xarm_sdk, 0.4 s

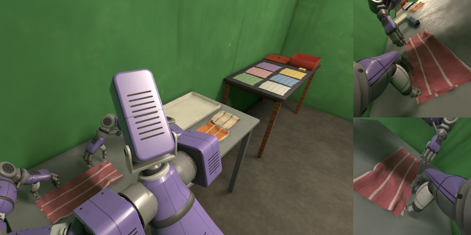R 563 -39 887, 0 0 -100, 3 100 0, 55, tips 15 12 125, 21 81 125, 4 82 125, -12 82 121. L 557 214 887, 0 0 -100, -9 100 0, 63, tips 15 -7 124, 21 -85 125, 4 -85 125, -13 -86 122. Base. Camera -235 310 1702, 52 -65 -56, -76 -65 5
right.set_servo_cartesian([562.7, -38.8, 887.3, 179.7, 0.2, 178.5])
right.set_gripper_position(486)
right.move_thumb(15.1, 11.6, 124.7)
right.move_index(21.4, 81.4, 125.4)
right.move_middle(3.7, 81.7, 125.5)
right.move_ring(-12.4, 82.2, 121.4)
left.set_servo_cartesian([557.3, 213.6, 886.6, 179.8, 0.1, -174.7])
left.set_gripper_position(560)
left.move_thumb(15.0, -7.0, 124.3)
left.move_index(21.1, -85.2, 125.3)
left.move_middle(3.7, -85.3, 124.9)
left.move_ring(-13.0, -86.1, 121.5)
base.move(0.0, 0.0, 0.0)

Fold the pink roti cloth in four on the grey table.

right.set_servo_cartesian([563.8, -5.5, 910.9, 179.9, 0.0, 179.9])
right.set_gripper_position(581)
right.move_thumb(15.0, 6.0, 124.7)
right.move_index(21.4, 87.7, 125.5)
right.move_middle(3.7, 87.8, 125.5)
right.move_ring(-12.5, 88.4, 121.4)
left.set_servo_cartesian([484.4, 191.1, 910.7, 179.9, 0.1, -178.9])
left.set_gripper_position(616)
left.move_thumb(14.9, -4.8, 124.3)
left.move_index(21.1, -88.7, 125.3)
left.move_middle(3.7, -88.8, 124.9)
left.move_ring(-13.0, -89.5, 121.5)
